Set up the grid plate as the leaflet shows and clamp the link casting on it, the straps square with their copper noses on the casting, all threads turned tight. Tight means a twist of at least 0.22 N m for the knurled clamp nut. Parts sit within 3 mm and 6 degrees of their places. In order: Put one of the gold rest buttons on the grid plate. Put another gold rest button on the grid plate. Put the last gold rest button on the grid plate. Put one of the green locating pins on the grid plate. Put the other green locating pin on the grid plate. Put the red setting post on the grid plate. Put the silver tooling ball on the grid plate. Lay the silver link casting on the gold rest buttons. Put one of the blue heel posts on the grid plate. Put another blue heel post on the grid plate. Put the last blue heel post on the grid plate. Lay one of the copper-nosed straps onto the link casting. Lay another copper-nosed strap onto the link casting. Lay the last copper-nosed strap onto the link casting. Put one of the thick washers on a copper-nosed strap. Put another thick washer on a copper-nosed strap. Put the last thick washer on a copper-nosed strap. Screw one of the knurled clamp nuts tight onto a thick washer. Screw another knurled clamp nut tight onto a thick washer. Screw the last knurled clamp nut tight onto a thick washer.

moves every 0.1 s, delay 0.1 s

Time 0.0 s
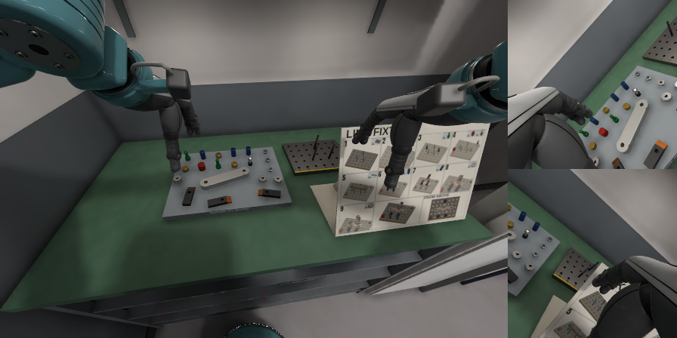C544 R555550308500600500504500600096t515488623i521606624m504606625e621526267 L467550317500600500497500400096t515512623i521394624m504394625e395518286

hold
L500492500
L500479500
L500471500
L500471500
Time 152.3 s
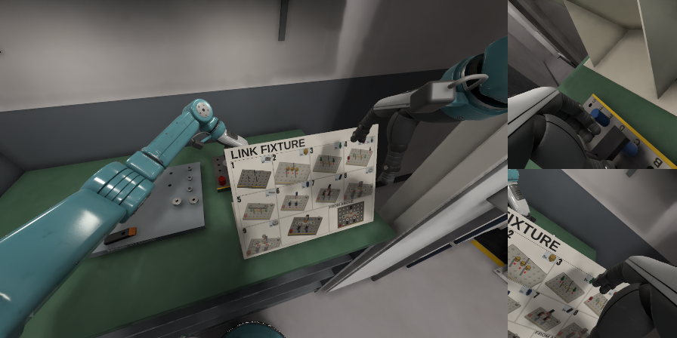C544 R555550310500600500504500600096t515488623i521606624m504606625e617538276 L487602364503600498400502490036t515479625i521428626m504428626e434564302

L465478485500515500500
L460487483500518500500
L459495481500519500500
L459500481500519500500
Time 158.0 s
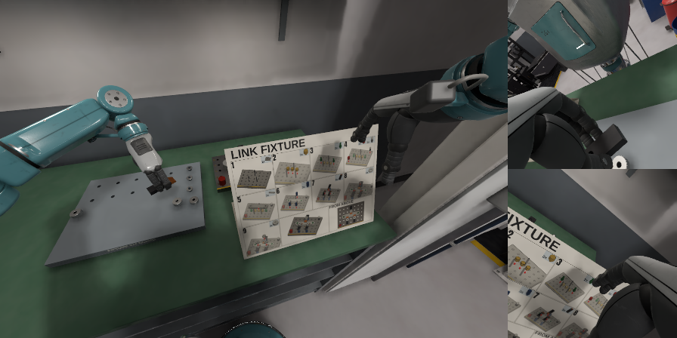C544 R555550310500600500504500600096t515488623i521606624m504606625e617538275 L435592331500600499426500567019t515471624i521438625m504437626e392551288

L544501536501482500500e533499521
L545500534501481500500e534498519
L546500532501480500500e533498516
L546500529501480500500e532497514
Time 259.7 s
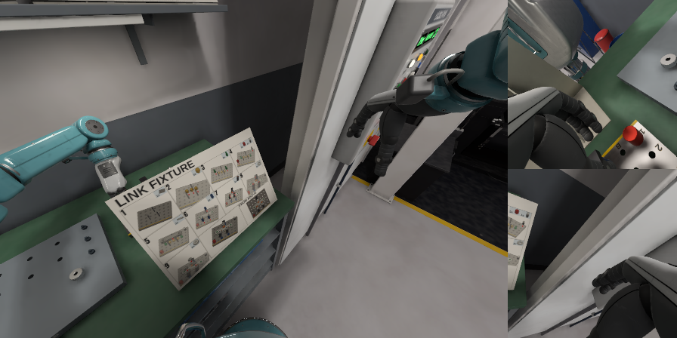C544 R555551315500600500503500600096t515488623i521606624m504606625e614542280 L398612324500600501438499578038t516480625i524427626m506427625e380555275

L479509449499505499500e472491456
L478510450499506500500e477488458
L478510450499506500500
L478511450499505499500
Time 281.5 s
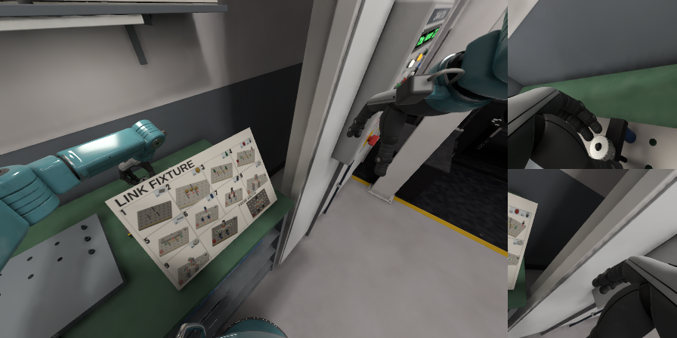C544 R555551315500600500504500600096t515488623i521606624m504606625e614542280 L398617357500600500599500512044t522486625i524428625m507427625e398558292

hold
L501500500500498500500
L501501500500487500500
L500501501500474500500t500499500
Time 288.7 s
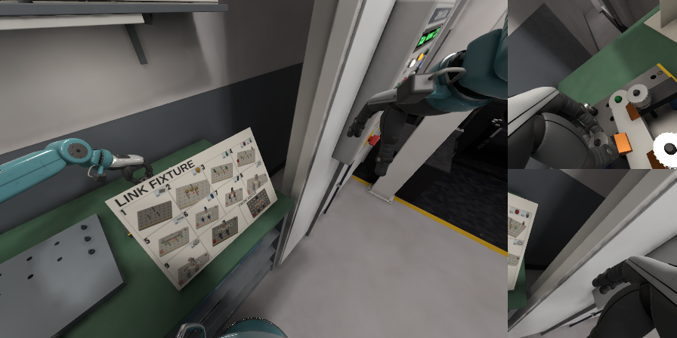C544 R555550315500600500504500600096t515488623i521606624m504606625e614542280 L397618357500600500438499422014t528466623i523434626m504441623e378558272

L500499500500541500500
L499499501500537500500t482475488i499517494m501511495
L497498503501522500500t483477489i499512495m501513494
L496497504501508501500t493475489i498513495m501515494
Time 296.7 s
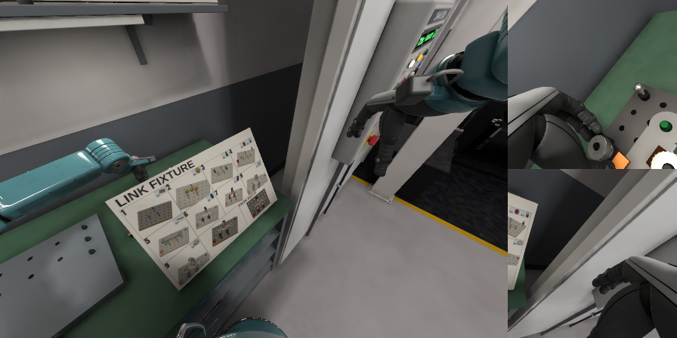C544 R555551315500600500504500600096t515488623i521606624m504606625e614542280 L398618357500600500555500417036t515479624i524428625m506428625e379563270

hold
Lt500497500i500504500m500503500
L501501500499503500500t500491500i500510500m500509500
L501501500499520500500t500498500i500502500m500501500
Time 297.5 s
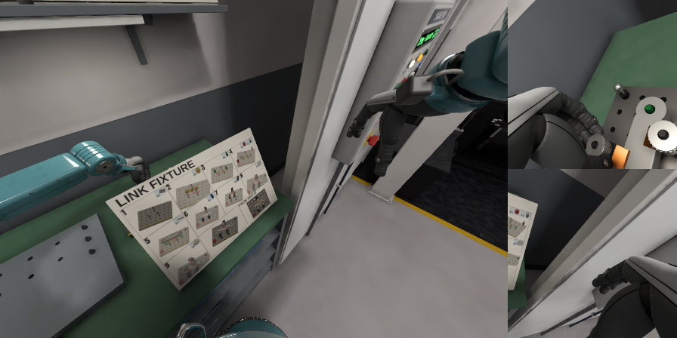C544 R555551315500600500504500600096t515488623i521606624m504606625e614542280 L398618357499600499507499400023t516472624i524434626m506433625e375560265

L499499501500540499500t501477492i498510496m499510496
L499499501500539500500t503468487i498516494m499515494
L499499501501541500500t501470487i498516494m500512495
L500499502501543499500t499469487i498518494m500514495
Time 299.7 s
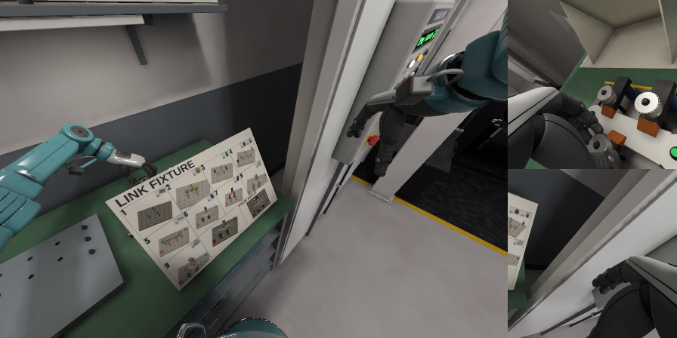C544 R555551315500600500504500600096t515488623i521606624m504606625e614542280 L398618357500600500405500468032t522476624i524429625m505429625e391561286

L500499500t496501500
L500493500
L500484500
L500474500
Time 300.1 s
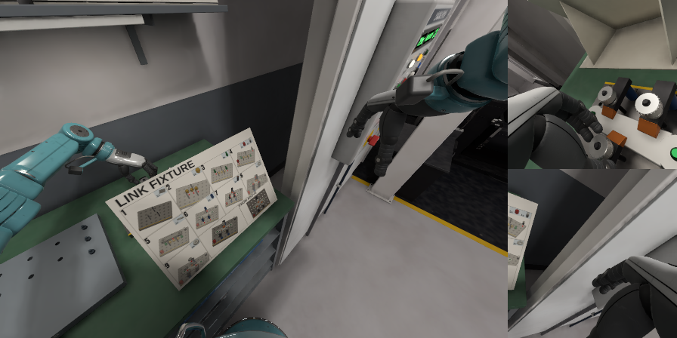C544 R555551315500600500504500600096t515488623i521606624m504606625e614542280 L398617357500600500405500468035t516479624i524428625m506428625e391561285

L500467500t499500500
L500465500e492483498
L500469500
L500481500
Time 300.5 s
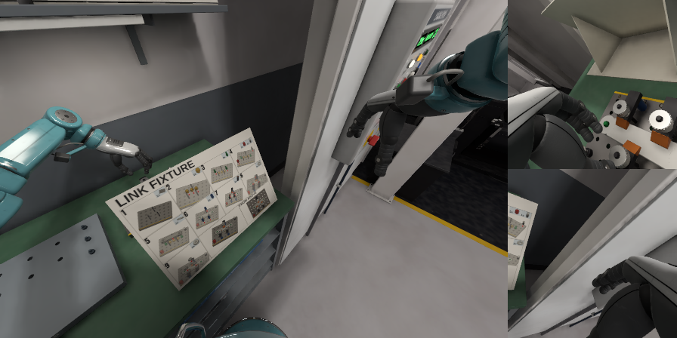C544 R555551315500600500504500600096t515488623i521606624m504606625e614542280 L398604357500600500405500468035t515479624i524428625m506428625e388556284

hold
hold
hold
hold
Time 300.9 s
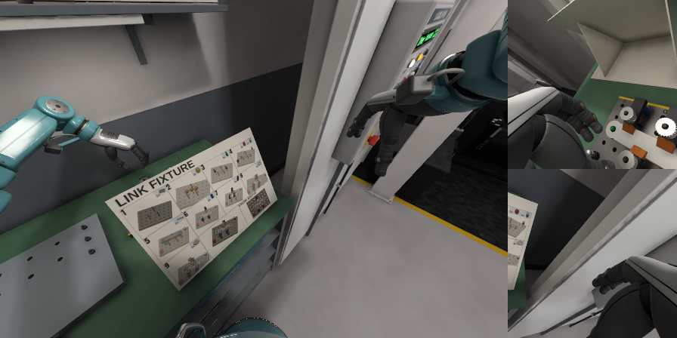C544 R555551315500600500504500600096t515488623i521606624m504606625e614542280 L398599357500600500405500468035t515479624i524428625m506428625e387553284

hold
hold
hold
hold
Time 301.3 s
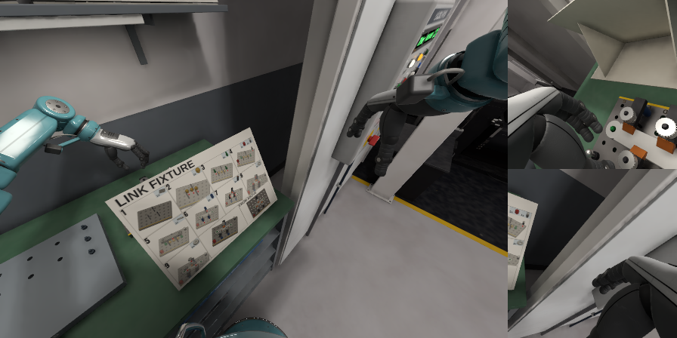C544 R555551315500600500504500600096t515488623i521606624m504606625e614542280 L398599357500600500405500468035t515479624i524428625m506428625e387553284

hold
hold
hold
hold
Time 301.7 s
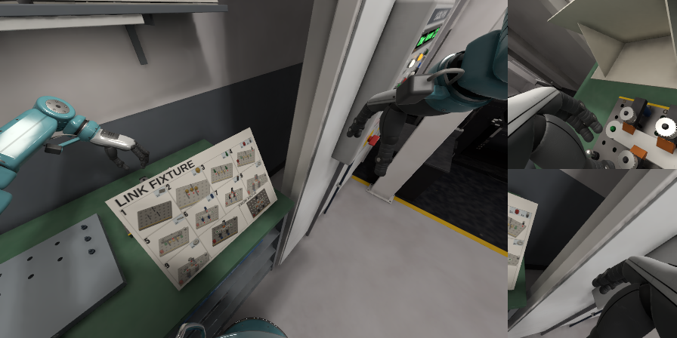C544 R555551315500600500504500600096t515488623i521606624m504606625e614542280 L398599357500600500405500468035t515479624i524428625m506428625e387553284

done
